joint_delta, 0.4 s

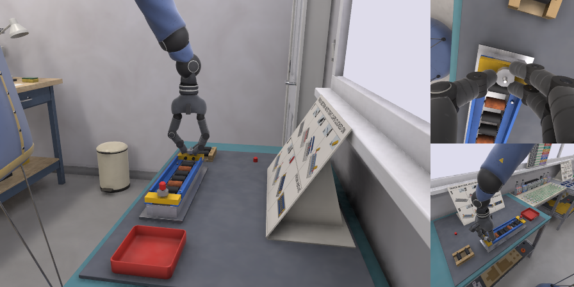R joints 138 -11 -146 108 -17 30 -152, 669 122 92, 0 0 -100, 100 -6 0, 15, tips 0 -19 176, 15 19 178, -15 19 178. Torso joints 581. Base. Camera 665 -941 442, 8 95 -30, 100 -8 1

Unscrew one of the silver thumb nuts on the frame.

R477532539497435495538499t500499500i500501500m500501500 B500500500
